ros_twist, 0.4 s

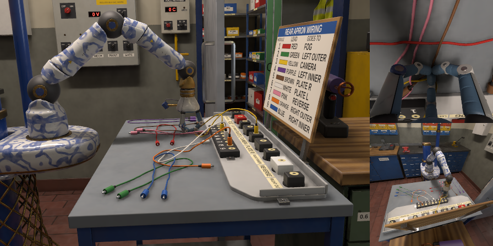R 581 93 850, 0 0 -100, 55 84 0, 2, tips 0 -8 133, 8 5 133, -8 5 133. Base. Camera 518 -1267 1203, 3 97 -22, 100 -4 -3

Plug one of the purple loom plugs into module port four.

twist: {linear: {x: -0.009, y: 0.001, z: 0.083}, angular: {x: 0.00, y: 0.00, z: 0.00}}
gripper: {position: 0.000}
thumb: {thumb_x: 0.000, thumb_y: 0.000, thumb_z: 0.000}
index: {index_x: 0.000, index_y: 0.000, index_z: 0.000}
middle: {middle_x: 0.000, middle_y: 0.000, middle_z: 0.000}
cmd_vel: {linear: {x: 0.000, y: 0.000}, angular: {z: 0.000}}
